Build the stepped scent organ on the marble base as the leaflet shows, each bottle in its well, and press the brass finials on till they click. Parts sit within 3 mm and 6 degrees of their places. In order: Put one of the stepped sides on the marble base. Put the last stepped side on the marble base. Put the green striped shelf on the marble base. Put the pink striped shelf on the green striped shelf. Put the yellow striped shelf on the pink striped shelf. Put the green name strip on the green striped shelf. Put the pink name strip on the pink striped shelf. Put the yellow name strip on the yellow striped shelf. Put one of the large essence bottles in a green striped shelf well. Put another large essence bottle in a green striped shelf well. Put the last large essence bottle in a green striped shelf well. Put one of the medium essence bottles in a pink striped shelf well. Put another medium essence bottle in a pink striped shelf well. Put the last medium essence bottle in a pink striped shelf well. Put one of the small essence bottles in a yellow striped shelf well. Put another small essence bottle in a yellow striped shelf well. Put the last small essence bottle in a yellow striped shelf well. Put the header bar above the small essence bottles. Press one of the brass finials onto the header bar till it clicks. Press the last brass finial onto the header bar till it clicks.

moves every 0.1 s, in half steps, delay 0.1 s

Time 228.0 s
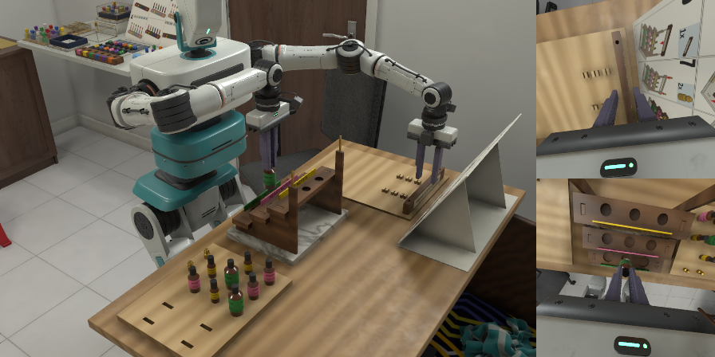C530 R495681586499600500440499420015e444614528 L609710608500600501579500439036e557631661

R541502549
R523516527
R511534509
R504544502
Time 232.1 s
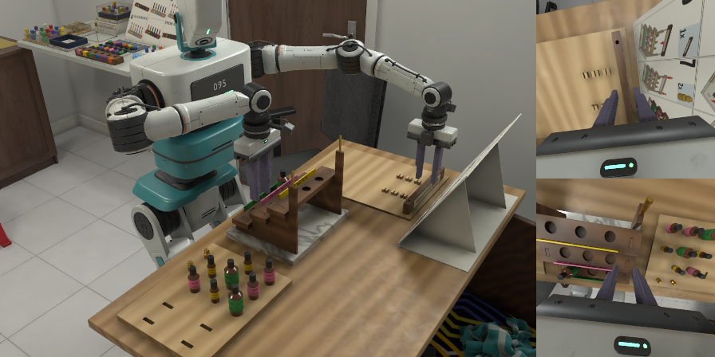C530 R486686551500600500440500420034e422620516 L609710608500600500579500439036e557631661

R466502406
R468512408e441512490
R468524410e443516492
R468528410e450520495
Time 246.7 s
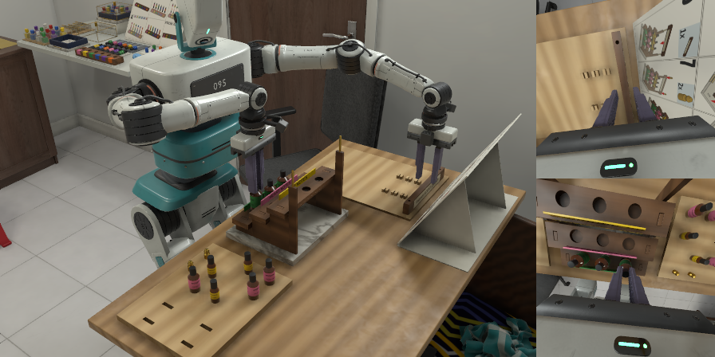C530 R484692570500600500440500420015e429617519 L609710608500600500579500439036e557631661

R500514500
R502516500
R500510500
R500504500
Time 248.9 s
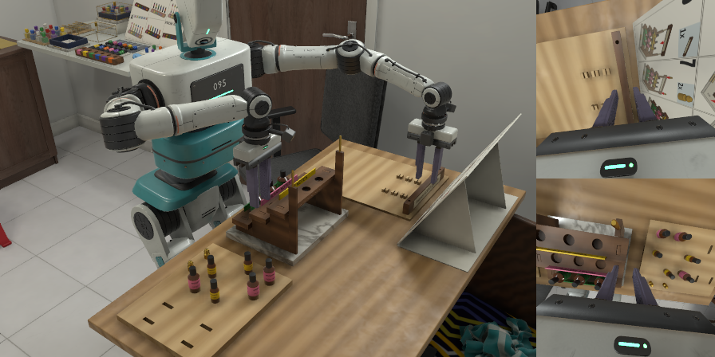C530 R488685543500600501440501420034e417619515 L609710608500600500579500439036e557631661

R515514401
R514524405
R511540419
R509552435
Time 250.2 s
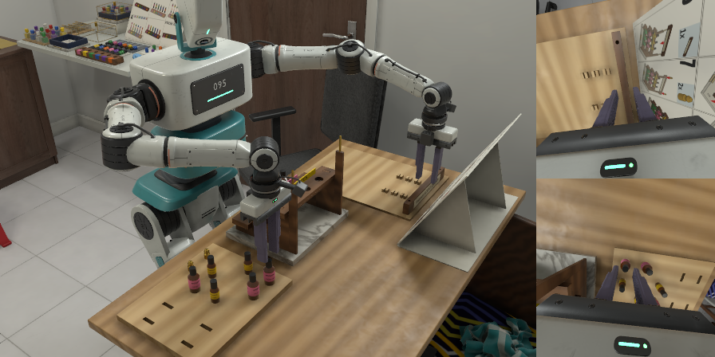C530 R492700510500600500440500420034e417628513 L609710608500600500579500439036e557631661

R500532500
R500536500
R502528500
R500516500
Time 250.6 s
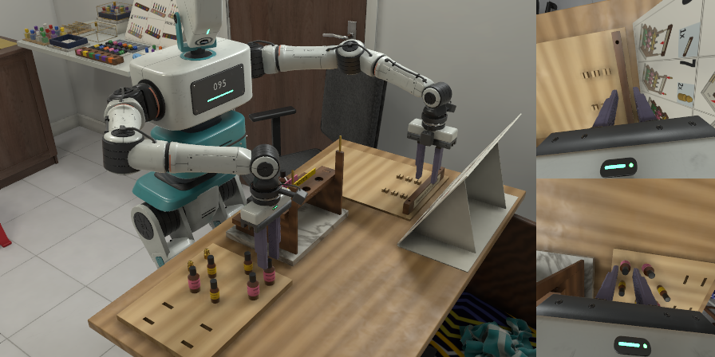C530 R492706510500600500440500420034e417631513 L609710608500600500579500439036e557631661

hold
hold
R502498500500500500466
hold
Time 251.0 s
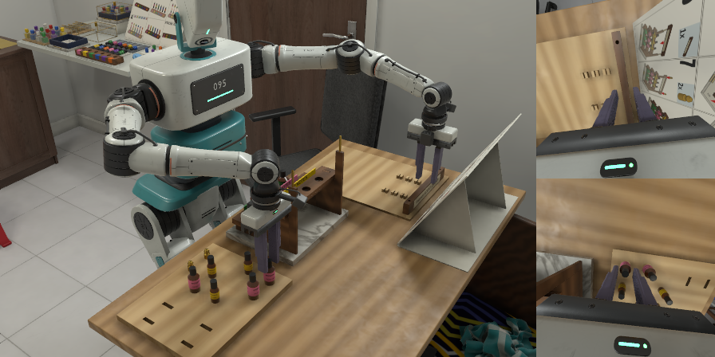C530 R492708510500600500440500420034e417632513 L609710608500600500579500439036e557631661

hold
hold
hold
hold
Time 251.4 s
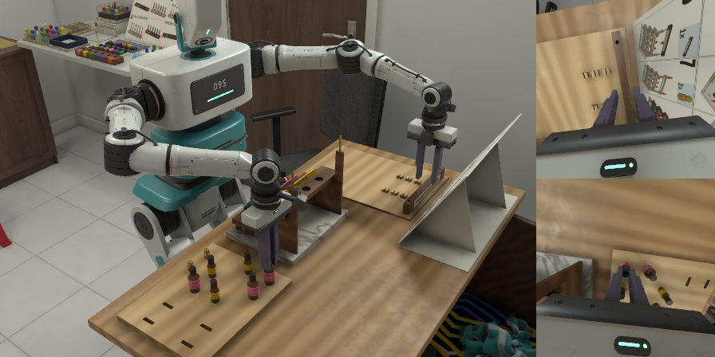C530 R492707510500600500440500420015e418632513 L609710608500600500579500439036e557631661

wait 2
R497480506e494482501
R493456513
R485434527
R480424540
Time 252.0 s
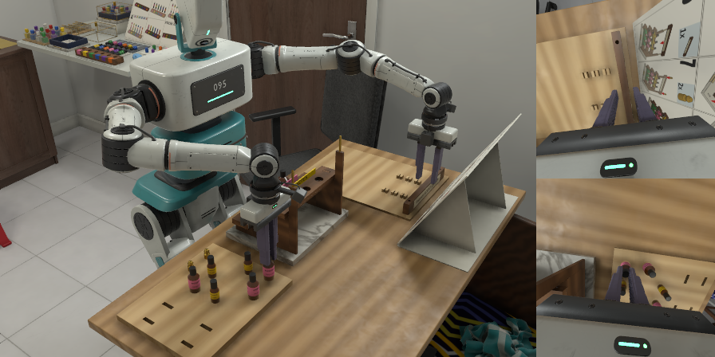C530 R491703511500600500440500420015e416628513 L609710608500600501579500439036e557632661

R474432554
R469446565
R464460576
R463468584
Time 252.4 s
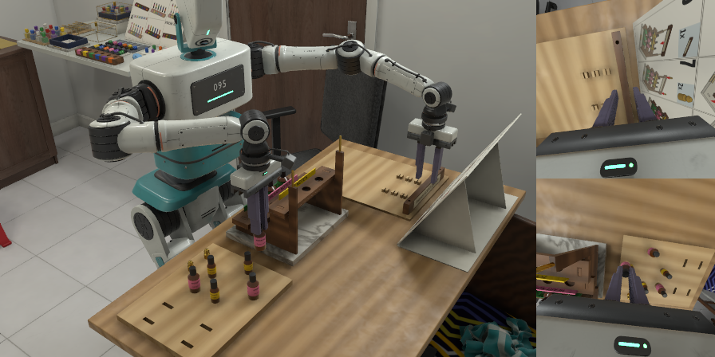C530 R486688523500600499440500420015e411622514 L609710608500600500579500439036e557632661

R481472584
R503474583e529474509
R531480584e557472516
R553488584e576478522
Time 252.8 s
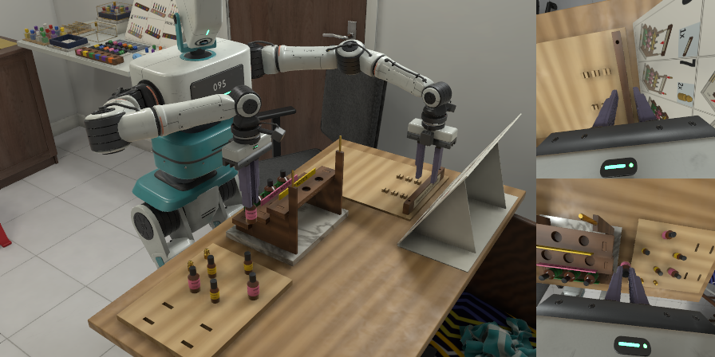C530 R482681541500600499440499420015e412618515 L609710608500600500579500439036e557631661

R563494585e589482532
R565498586e587488536
R563500585e586490544
R563500585e581490549
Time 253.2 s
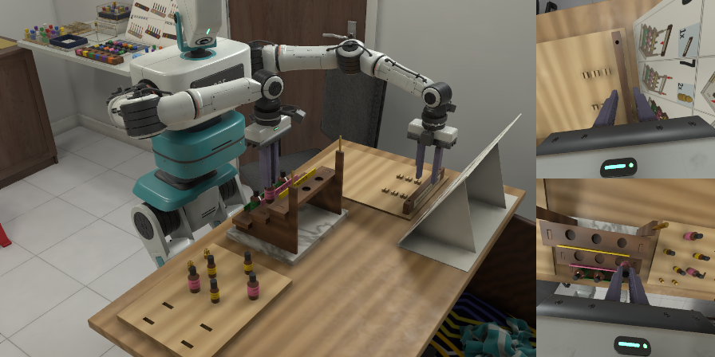C530 R495680560499600499440499420015e431613522 L609710608500600501579500439036e557631661

R561498583e575492552
R558498581e570496556
R549502568e555500548
R537508550e538502536
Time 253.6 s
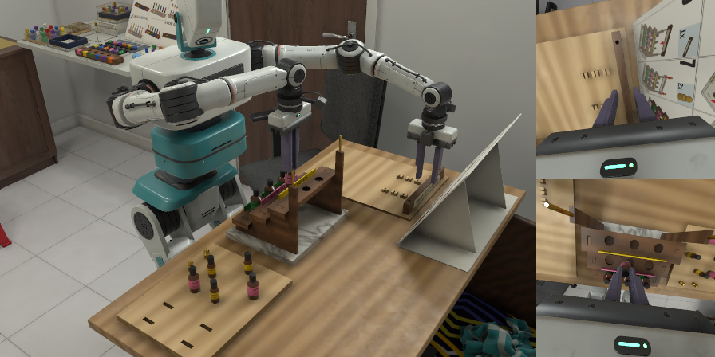C530 R509679578499600499440499420015e450611534 L609710608500600501579500439036e557631661

R521516528
R509518511
R502512502
hold
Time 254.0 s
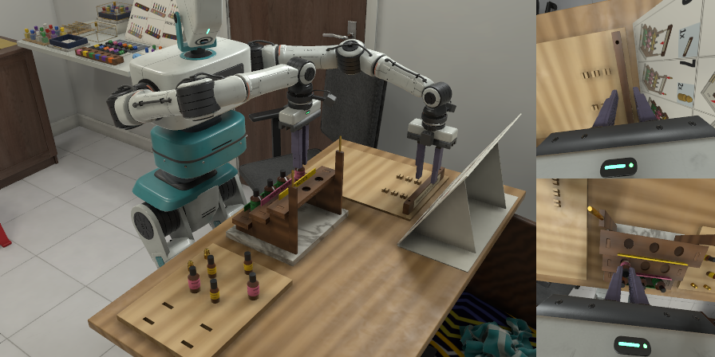C530 R514682586500600500440499420015e456613539 L609710608500600500579500439036e557631661

hold
hold
hold
R502504498
R504510498
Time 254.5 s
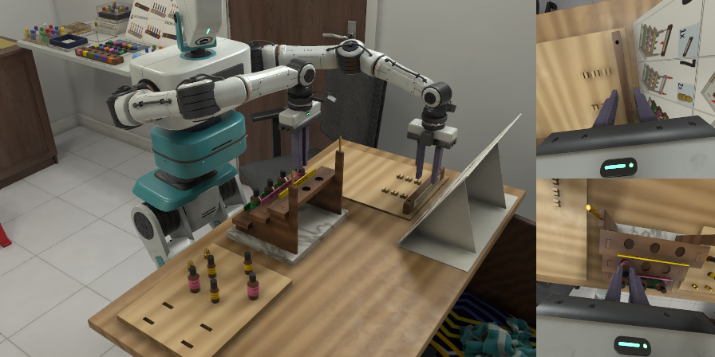C530 R514683586500600500440500420015e456613539 L609710608500600500579500439036e557631661

R502512498
R500510500
R500514500
R500518500
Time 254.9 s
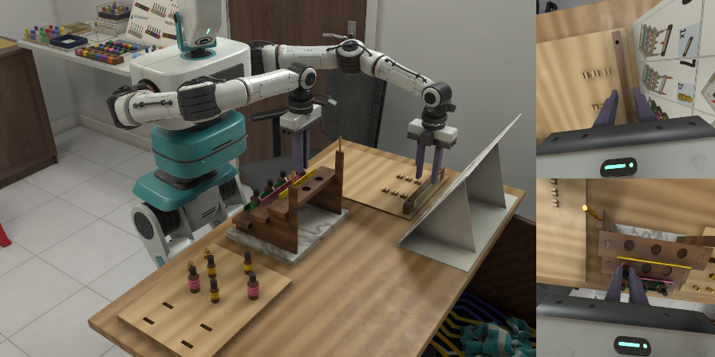C530 R515686586500600500440500420015e456614539 L609710608500600500579500439036e557631661

hold
R500502500
hold
hold
R500500500500500498515
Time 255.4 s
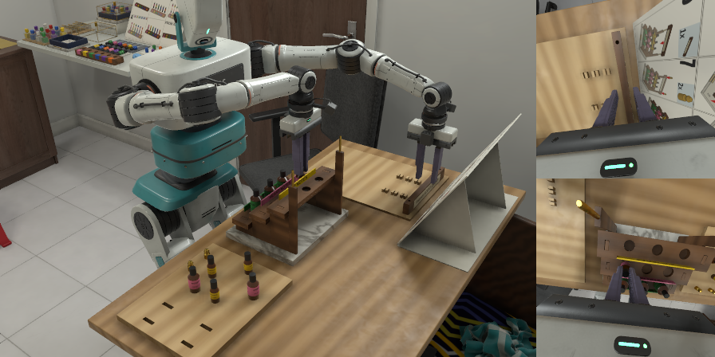C530 R515688586500600500440500420015e457615539 L609710608500600500579500439036e557631661

hold
hold
hold
hold
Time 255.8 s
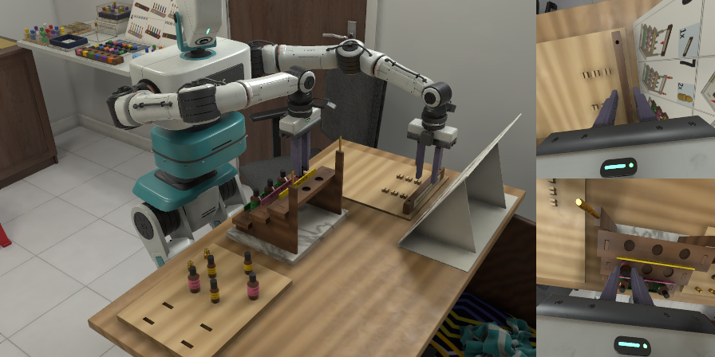C530 R515688586501600500440500420030e456615538 L609710608500600500579500439036e557631661

hold
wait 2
R500482500500500502505
R496464496
R490466477
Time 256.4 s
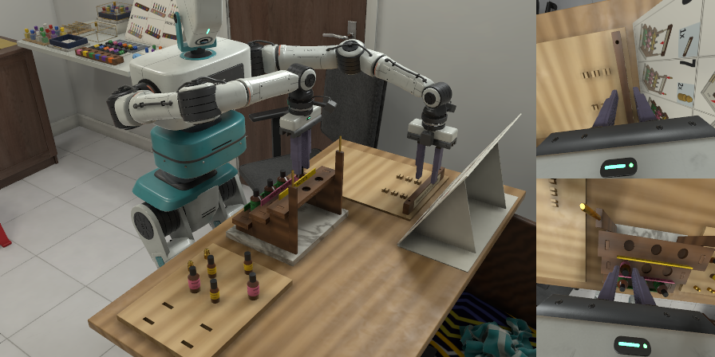C530 R515685585500600500440500420030e456615539 L609710608500600500579500439036e557631661

R481478454
R471490430
R465498414
R462502405e433504448
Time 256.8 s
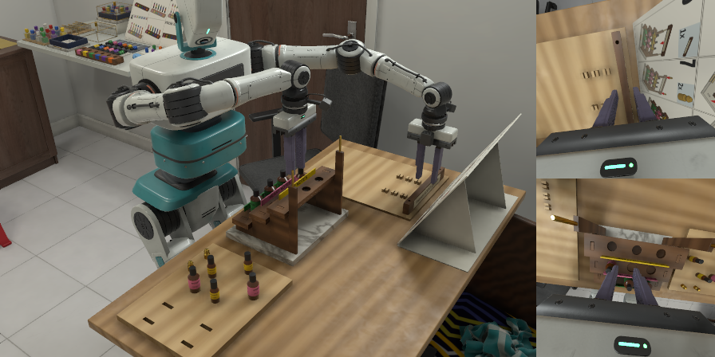C530 R510681573500600500440500420035e449613533 L609710608500600500579500439036e557631661

R462502405e433504454
R462502405500500500500e434510459
R462504405e436514463
R464506408e441514469
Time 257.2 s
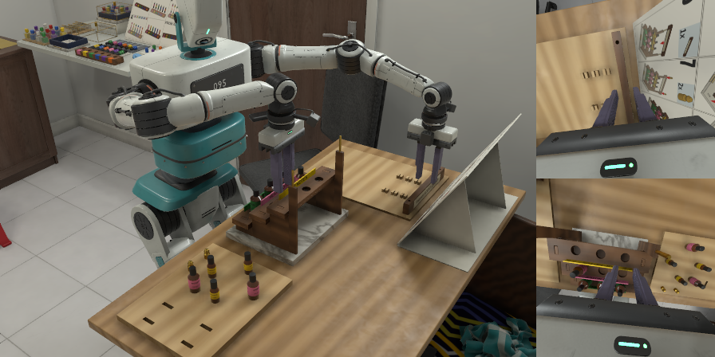C530 R501681552501600500440501420035e434615522 L609710608500600500579500439036e557631661

R468510410e446514476
R470518408e452514481
R472524406
R474528407
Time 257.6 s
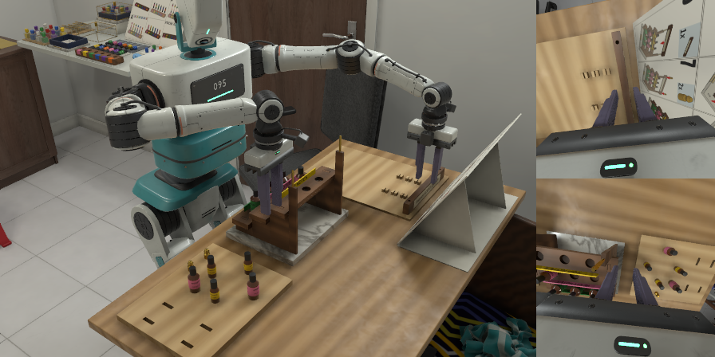C530 R494684532500600500440501420035e421618516 L609710608500600500579500439036e557631661

R472532406
R472536408
R474538411
R478534421
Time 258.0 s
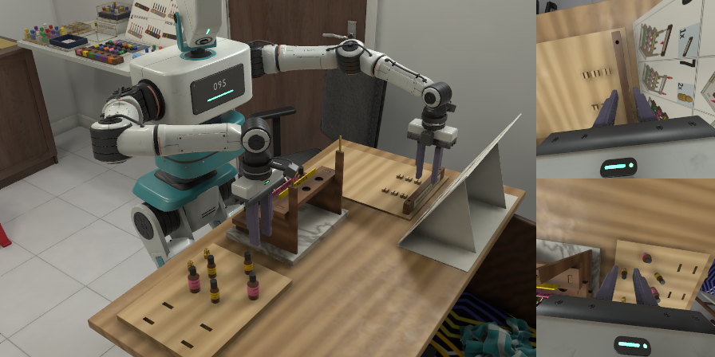C530 R487692511500600501440501420035e412624513 L609710608500600500579500439036e557631661

R483530436
R487530454
R491530471
R496518485
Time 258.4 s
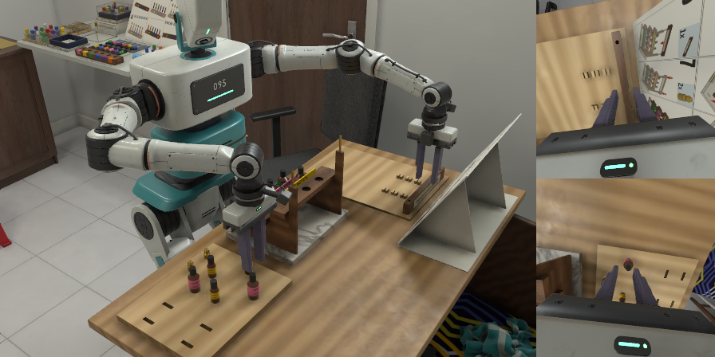C530 R483699499500600501440501420035e409628512 L609710608500600500579500439036e557631661

hold
R500500500
hold
R500500500
hold
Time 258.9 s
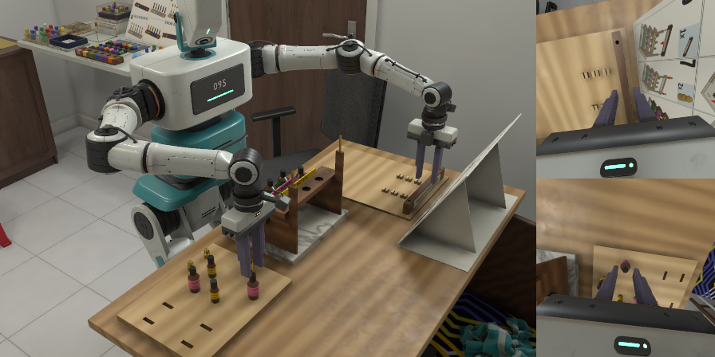C530 R483700497500600500440500420035e409629512 L609710608500600500579500439036e557631661

hold
R500516502
R498532502
R498536502
R500526500
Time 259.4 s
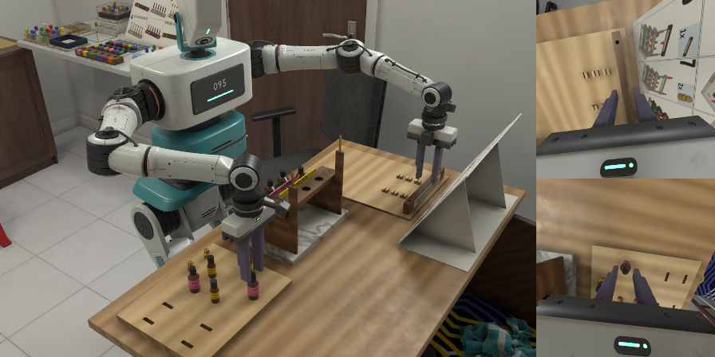C530 R483705498500600500440500420035e409631512 L609710608500600500579500439036e557631661

R500514500
hold
hold
R500500500500500500465
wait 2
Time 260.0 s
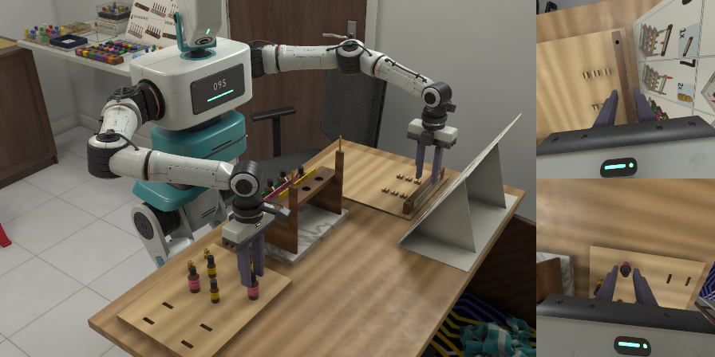C530 R483708498500600500440500420035e409632512 L609710608500600500579500439036e557631661

hold
hold
hold
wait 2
R499480508e498482502
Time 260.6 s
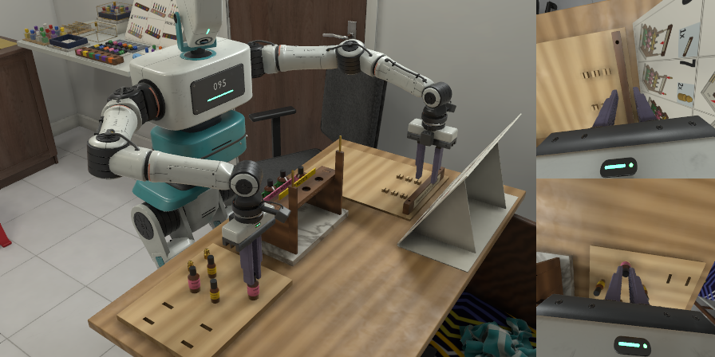C530 R483708498500600500440500420015e409632512 L609710608500600500579500439036e557631661

R500460518e496476502
R500442538
R500434558
R500432572
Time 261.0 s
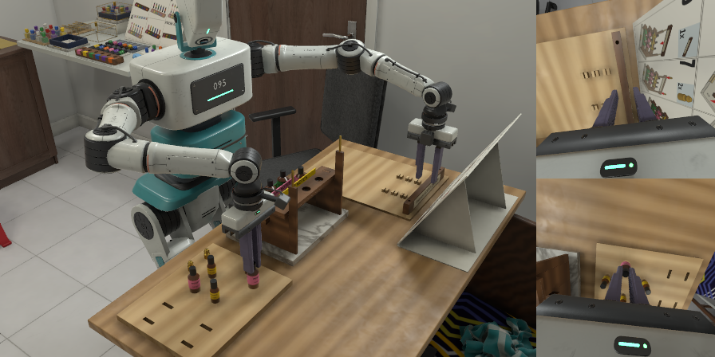C530 R483700502501600500440500420015e408628512 L609710608500600500579500439036e557631661

R499436580
R499446586
R500454591
R500458593e517468510
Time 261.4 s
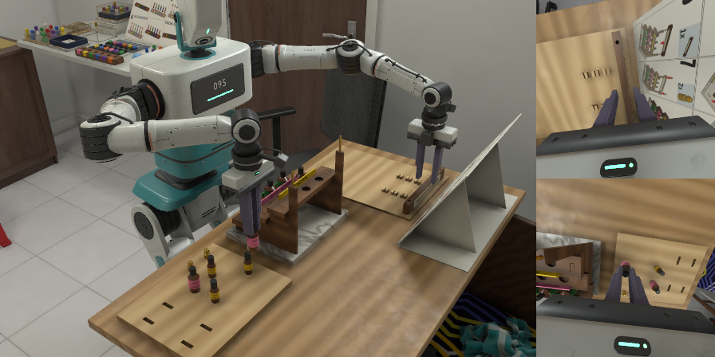C530 R483686520501600499440500420015e408622513 L609710608500600500579500439036e557631661

R500460591
R501468583
R505478569
R518492560
